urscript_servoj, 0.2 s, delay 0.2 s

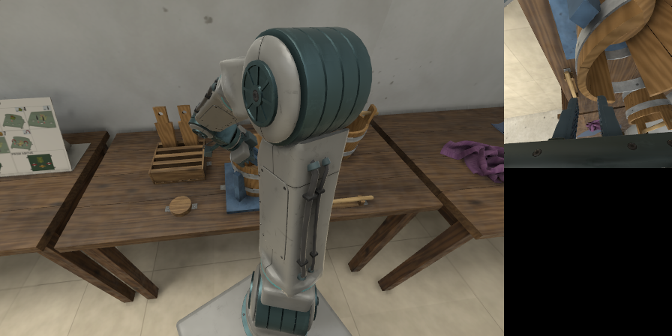R joints 40 8 39 123 -47 71 139, 390 -168 222, -19 -62 -76, 91 -40 10, 24. Torso joints 464. Base. Camera -8 108 678, 60 -36 -71, -52 -85 0
servoj([0.7055, 0.1435, 0.6752, 2.1551, -0.8249, 1.2442, 2.4189])
rq_move(199)
set_torso([0.464])
set_base([0.000, 0.000, 0.0000])

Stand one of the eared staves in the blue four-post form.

servoj([0.6575, 0.1940, 0.7254, 2.0040, -0.8999, 1.2436, 2.2028])
rq_move(145)
